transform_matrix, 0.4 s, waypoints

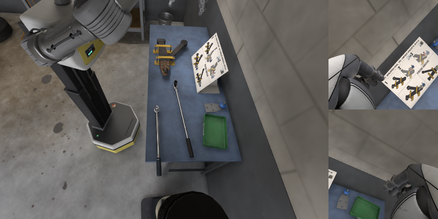R 566 80 705, 0 0 -100, 100 0 0, 104, tips 9 -10 133, 25 112 135, 7 113 135, -11 113 131. L 398 563 613, 0 0 -100, -100 0 0, 104, tips 9 10 133, 25 -112 135, 7 -113 135, -11 -113 131. Base. Camera 641 -578 1025, -8 49 -87, 96 27 7
right matrix: 0.000 1.000 -0.001 0.566 1.000 0.000 -0.003 0.080 -0.003 -0.001 -1.000 0.705; gripper: 0.104; thumb: 0.009 -0.010 0.133; index: 0.025 0.112 0.135; middle: 0.007 0.113 0.135; ring: -0.011 0.113 0.131
left matrix: 0.000 -1.000 -0.001 0.398 -1.000 0.000 -0.003 0.563 0.003 0.001 -1.000 0.613; gripper: 0.104; thumb: 0.009 0.010 0.133; index: 0.025 -0.112 0.135; middle: 0.007 -0.113 0.135; ring: -0.011 -0.113 0.131
base: 0.000 0.000 0.000

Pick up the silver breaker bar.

right matrix: 0.000 1.000 -0.002 0.567 1.000 0.000 -0.002 0.079 -0.002 -0.002 -1.000 0.705
left matrix: 0.000 -1.000 -0.002 0.399 -1.000 0.000 -0.002 0.563 0.002 0.002 -1.000 0.613
base: 0.009 -0.109 -0.002
